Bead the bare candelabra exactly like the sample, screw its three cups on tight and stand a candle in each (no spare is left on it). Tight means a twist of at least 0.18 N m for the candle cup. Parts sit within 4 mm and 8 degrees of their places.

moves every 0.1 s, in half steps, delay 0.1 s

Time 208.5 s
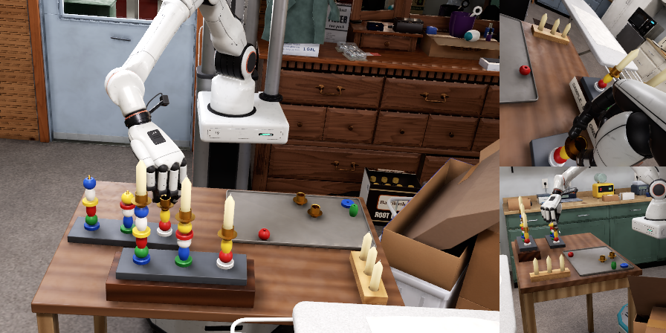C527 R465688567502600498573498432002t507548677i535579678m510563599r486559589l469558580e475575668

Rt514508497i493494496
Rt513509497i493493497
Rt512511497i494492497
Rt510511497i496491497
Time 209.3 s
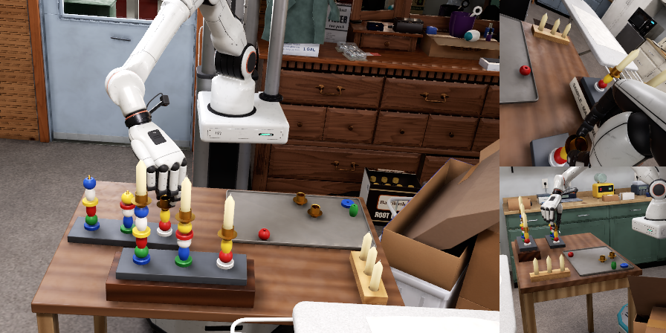C527 R465688568502600498573498432013t522541677i522588678m510563599r486559589l469558580e475575668

Rt488501500i511499500
Rt483507500i515494500
Rt485509500i514492500
Rt493510499i507492499
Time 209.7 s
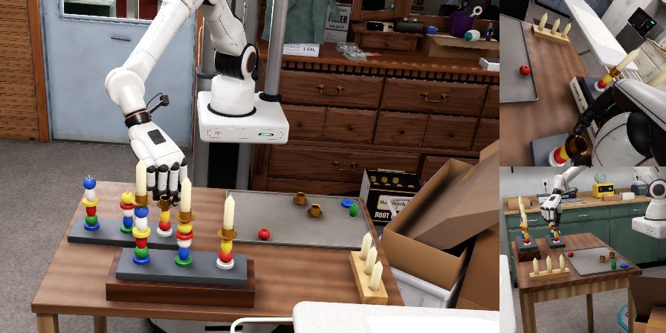C527 R465688567502600498573498432008t505545677i538585678m510563599r486559589l469558580e475575668

Rt502510499i499490498
Rt508511498i494489497
Rt511508500i494491498
Ri496494498
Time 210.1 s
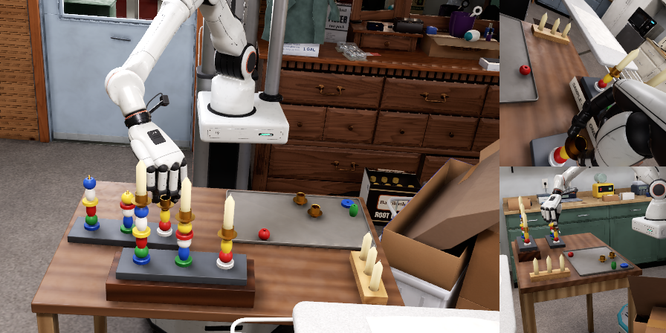C527 R465688568502600498573498432000t504551676i537577677m510563599r486559589l469558580e475575668

Rt510506499i495495498
Rt511506498i495495497
Rt512506498i493495497
Rt513507498i493494497
